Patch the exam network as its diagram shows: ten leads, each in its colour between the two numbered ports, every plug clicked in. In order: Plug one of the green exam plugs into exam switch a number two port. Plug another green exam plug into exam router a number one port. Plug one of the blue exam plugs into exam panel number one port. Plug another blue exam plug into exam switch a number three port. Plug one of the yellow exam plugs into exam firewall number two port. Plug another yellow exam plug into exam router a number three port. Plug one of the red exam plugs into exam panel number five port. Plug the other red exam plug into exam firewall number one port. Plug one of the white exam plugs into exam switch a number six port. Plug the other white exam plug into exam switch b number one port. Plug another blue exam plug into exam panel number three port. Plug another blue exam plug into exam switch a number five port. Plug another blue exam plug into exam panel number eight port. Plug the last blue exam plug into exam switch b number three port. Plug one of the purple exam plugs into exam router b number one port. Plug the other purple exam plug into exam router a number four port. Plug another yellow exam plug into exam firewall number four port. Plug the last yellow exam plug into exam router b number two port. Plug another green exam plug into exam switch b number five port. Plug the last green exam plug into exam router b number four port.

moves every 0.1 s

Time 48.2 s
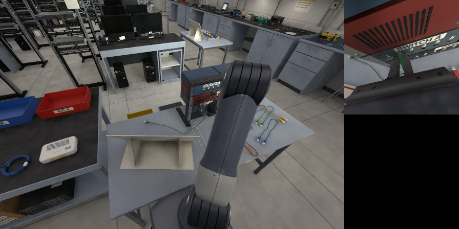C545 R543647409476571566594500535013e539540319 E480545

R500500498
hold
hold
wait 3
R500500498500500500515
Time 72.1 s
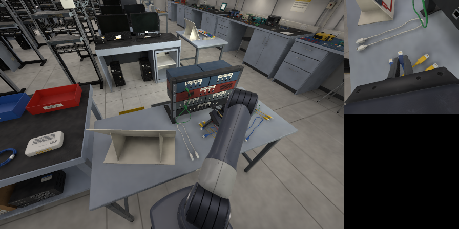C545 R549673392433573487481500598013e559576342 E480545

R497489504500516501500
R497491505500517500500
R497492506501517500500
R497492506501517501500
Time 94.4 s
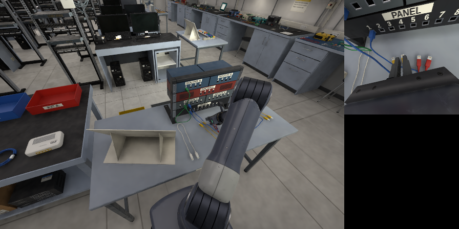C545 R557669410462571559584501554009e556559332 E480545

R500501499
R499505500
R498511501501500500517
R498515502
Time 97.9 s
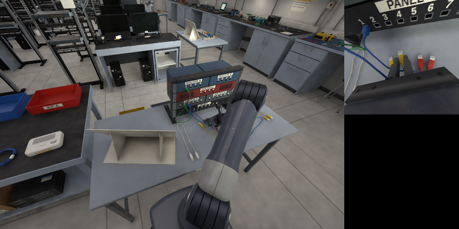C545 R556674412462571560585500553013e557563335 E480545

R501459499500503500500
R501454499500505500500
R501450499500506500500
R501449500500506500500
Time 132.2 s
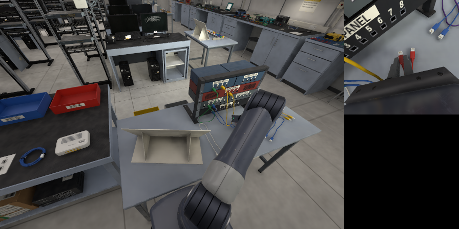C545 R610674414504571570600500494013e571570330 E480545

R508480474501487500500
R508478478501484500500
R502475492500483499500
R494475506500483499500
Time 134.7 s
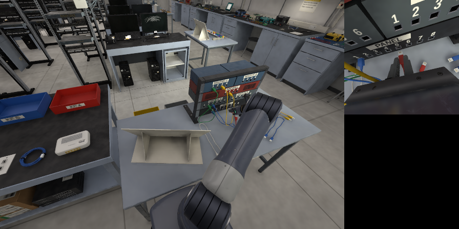C545 R602664426477571566594500534013e572574333 E480545

R497499502
R497498503
R497498504
R497499504
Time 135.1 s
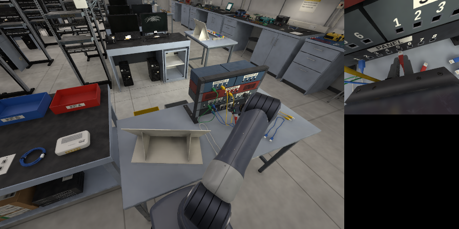C545 R601664428477571566594500534013e572575333 E480545

R497499504
R498499504
R498499503
R498499503
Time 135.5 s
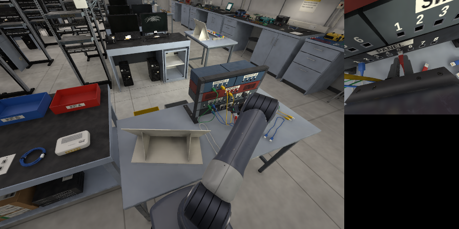C545 R600664430477571566594500534013e571576334 E480545

R497499504
R497499505
R497499505
R497499505
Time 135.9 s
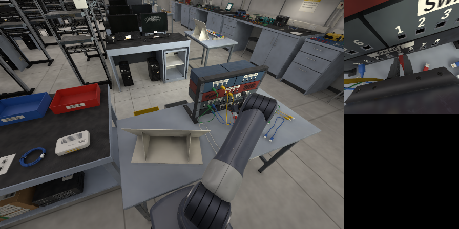C545 R599664431477572566594500534013e571576335 E480545

R497499507
R496499508
R496499509
R496499508
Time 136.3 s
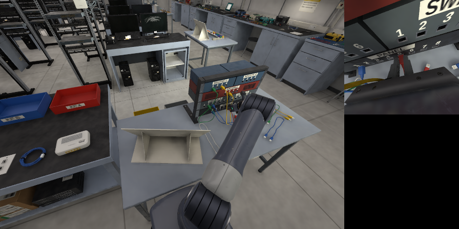C545 R599664433477572565594500534013e570577336 E480545

R496499508
R496499510
R499500500501500500500
hold
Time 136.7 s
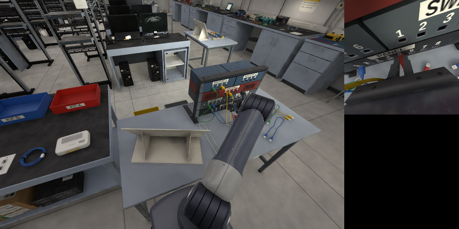C545 R599664433477572565594500534013e570577336 E480545

hold
hold
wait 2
R499499500501499500500
R499499498
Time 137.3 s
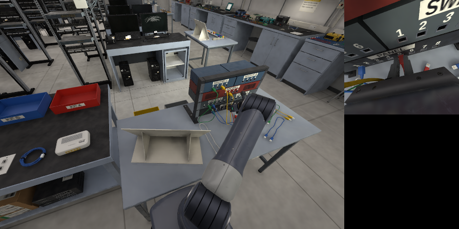C545 R599664432477571566594499534013e571577336 E480545

hold
hold
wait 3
R499499498500500501514
R499499498500500501508
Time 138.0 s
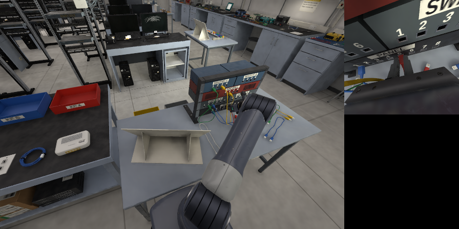C545 R599664432476571566594499534015e571577335 E480545

R500499498500500500500
hold
R500498498
R500496496
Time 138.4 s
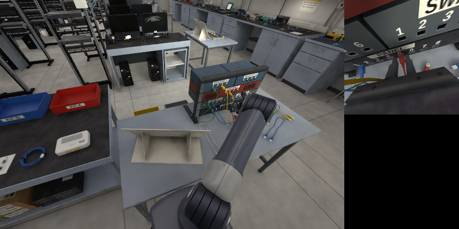C545 R599664432476571566594500534021e571577335 E480545

R502493492500500500505
R504489487
R505486483
R507485479500502500500
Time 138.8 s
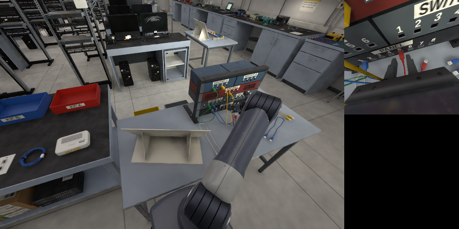C545 R601660427476571566594499534026e571572332 E480545

R511488475500505500483
R515491472500508500500
R520498474499511501500
R526505479499514501500
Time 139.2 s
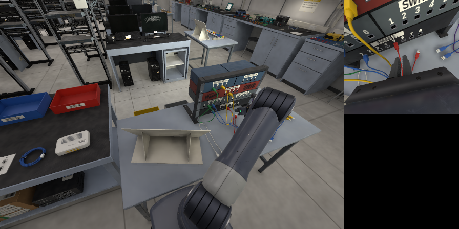C545 R608657416484571569597500523009e572564325 E480545

R527511490499516500500
R524516504499516499500
R516517516500515500500
R507515523501514500500
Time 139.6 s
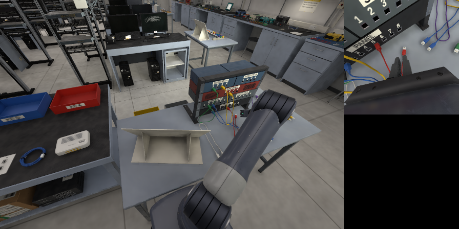C545 R618663417500572570600501499009e574568327 E480545

R501510522501511500500
R498507517501508500500
R497504509
R498500504501502499500
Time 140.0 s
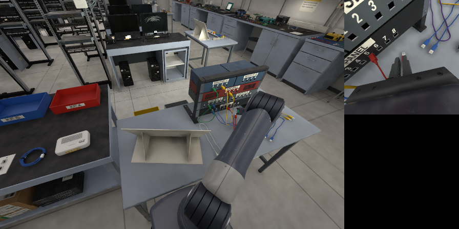C545 R618667424508571570599501487009e572572331 E480545

hold
hold
hold
R500502500
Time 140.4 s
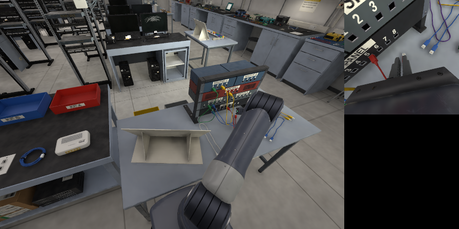C545 R618667425509571570599500486009e572572332 E480545

R500507502
R500513504499499500500
R499517505499499500521
R500516505
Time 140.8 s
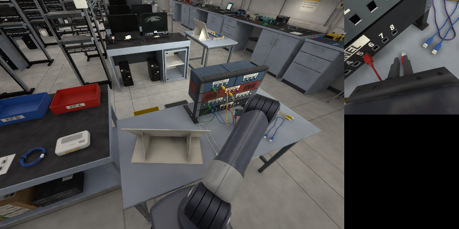C545 R618673427509571570599500487017e573577334 E480545

R500514504
R500509503
R499505501
R499501500
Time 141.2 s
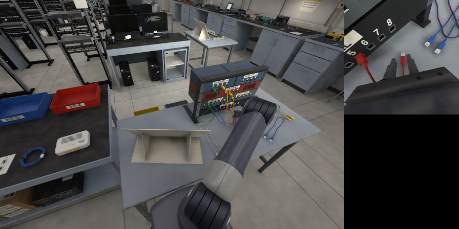C545 R618677428509571570599500487030e574581335 E480545

hold
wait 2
R500501500
R500502500
R499503500
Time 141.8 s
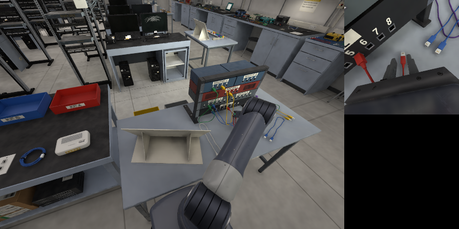C545 R618678428509571570599500487030e574582336 E480545

R499504500500500499500
R500505501
R500505501
R499504500
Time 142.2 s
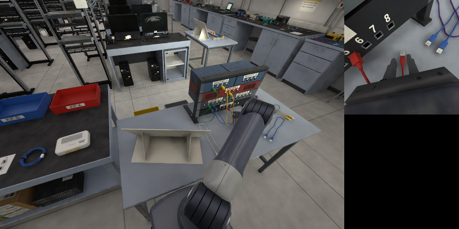C545 R618680429509571570599500487030e574583336 E480545

R499504499
R499504500
R500503500
R500501500
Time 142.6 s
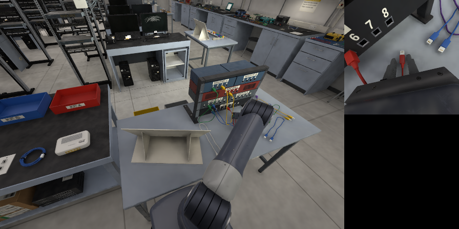C545 R618682429509571570599500487030e574585337 E480545

hold
hold
R499499499500500500471
hold
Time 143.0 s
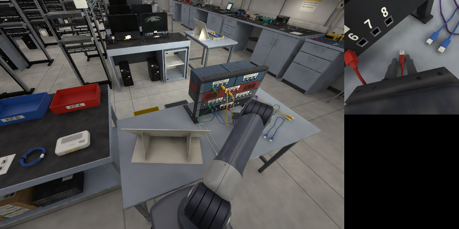C545 R618683429509571569599500487020e574585337 E480545

hold
hold
hold
hold
R500496499
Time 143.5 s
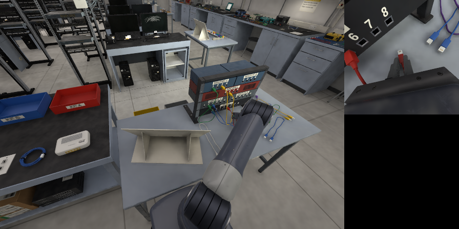C545 R618683429509571569599500487013e574585337 E480545

R500491499
R500485498500499500500
R500480495500498500500
R501476488500496500500
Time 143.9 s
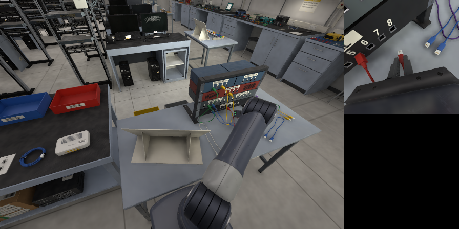C545 R618676427508571570599500489013e574581335 E480545

R501472481500493500500
R499470475500491500500
R495467472500489500500
R490464471500489501500
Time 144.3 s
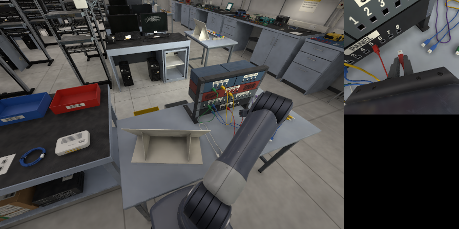C545 R618662417498571570600500503013e574569328 E480545

R485462473500489501500
R480459477500489500500
R477459482500490500500
R474460489500490500500
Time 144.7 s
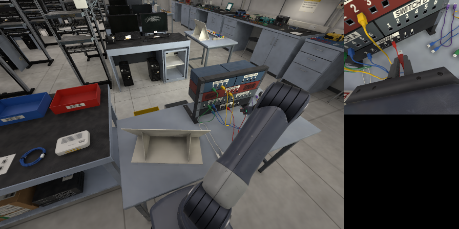C545 R609645408487571570598500518013e570555318 E480545

R471462496500491500500
R468462501500491500500
R467464505500492501500
R470471509500493501500
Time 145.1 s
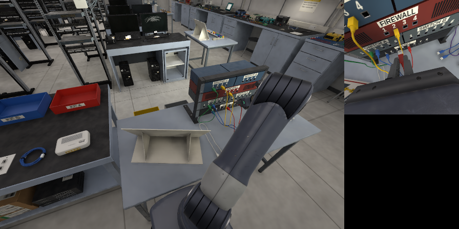C545 R596629409479571567595500530013e561546314 E480545

R475480511500495500500
R480491515500497500500
R486500518500498500500
R491507518
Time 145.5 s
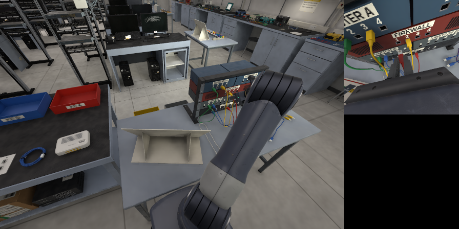C545 R588627416476571566594500535013e558546316 E480545

R494508515
R495506511
R497503507
hold
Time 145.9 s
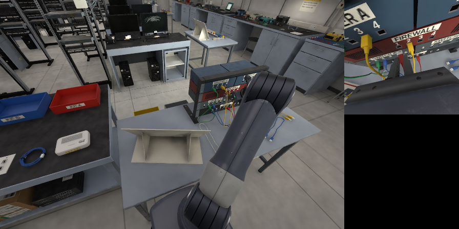C545 R587630420476571566594500535013e558549320 E480545

hold
hold
R499499500
R498499502
